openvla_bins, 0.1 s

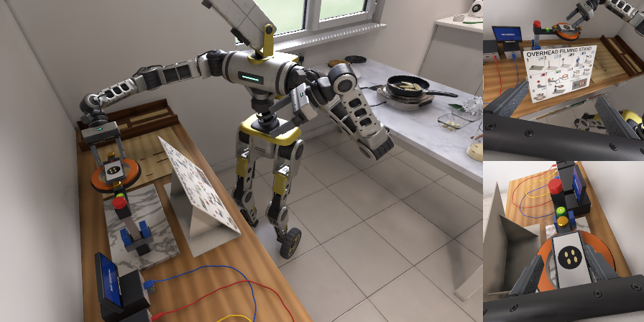R -453 -6 919, 37 93 -5, -89 33 -32, 68. L 95 -117 767, -77 43 48, 6 -70 71, 110. Base. Camera 849, -5 -77 -64

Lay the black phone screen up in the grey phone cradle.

134 116 122 128 128 128 158 128 128 128 128 128 128 255 128 128 128
